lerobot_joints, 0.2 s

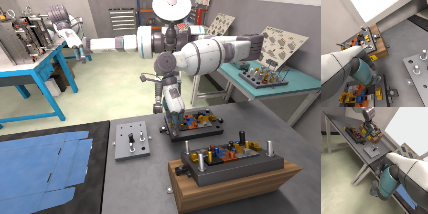R joints -19 79 92 117 111 -89 -12, 481 -515 248, 1 0 -100, 82 57 0, 10, tips 24 37 133, 26 80 136, 9 54 93. L joints 140 22 -97 96 64 -93 99, 829 -18 111, 3 2 -100, -90 -44 -3, 10, tips 21 -36 154, 23 -80 155, 9 -53 92. Torso joints 280. Base. Camera 1270 -65 573, -77 -1 -64, 0 100 -1
{"right_j1.pos": -18.5, "right_j2.pos": 79.0, "right_j3.pos": 92.3, "right_j4.pos": 117.4, "right_j5.pos": 111.0, "right_j6.pos": -89.3, "right_j7.pos": -11.9, "right_grip.pos": 8, "right_thumb_x.pos": 23.6, "right_thumb_y.pos": 36.8, "right_thumb_z.pos": 133.1, "right_index_x.pos": 25.9, "right_index_y.pos": 79.8, "right_index_z.pos": 135.8, "right_middle_x.pos": 8.6, "right_middle_y.pos": 54.1, "right_middle_z.pos": 92.9, "left_j1.pos": 140.1, "left_j2.pos": 21.9, "left_j3.pos": -96.8, "left_j4.pos": 95.5, "left_j5.pos": 64.4, "left_j6.pos": -93.5, "left_j7.pos": 98.5, "left_grip.pos": 8, "left_thumb_x.pos": 20.8, "left_thumb_y.pos": -36.3, "left_thumb_z.pos": 153.6, "left_index_x.pos": 23.5, "left_index_y.pos": -79.6, "left_index_z.pos": 154.9, "left_middle_x.pos": 8.8, "left_middle_y.pos": -53.1, "left_middle_z.pos": 91.7, "t1.pos": 279.5, "forward.pos": 0.0, "left.pos": 0.0, "turn_left.pos": 0.0}

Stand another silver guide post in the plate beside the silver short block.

{"right_j1.pos": -18.5, "right_j2.pos": 79.0, "right_j3.pos": 92.4, "right_j4.pos": 117.3, "right_j5.pos": 111.1, "right_j6.pos": -89.4, "right_j7.pos": -12.0, "right_grip.pos": 8, "right_thumb_x.pos": 23.7, "right_thumb_y.pos": 37.2, "right_thumb_z.pos": 133.1, "right_index_x.pos": 25.8, "right_index_y.pos": 78.9, "right_index_z.pos": 135.7, "right_middle_x.pos": 8.6, "right_middle_y.pos": 54.3, "right_middle_z.pos": 92.4, "left_j1.pos": 140.4, "left_j2.pos": 18.2, "left_j3.pos": -96.2, "left_j4.pos": 92.3, "left_j5.pos": 64.5, "left_j6.pos": -92.6, "left_j7.pos": 96.9, "left_grip.pos": 8, "left_thumb_x.pos": 21.0, "left_thumb_y.pos": -35.7, "left_thumb_z.pos": 153.1, "left_index_x.pos": 23.5, "left_index_y.pos": -79.3, "left_index_z.pos": 154.8, "left_middle_x.pos": 8.8, "left_middle_y.pos": -53.7, "left_middle_z.pos": 93.0, "t1.pos": 278.5, "forward.pos": 0.0, "left.pos": 0.1, "turn_left.pos": 0.0}
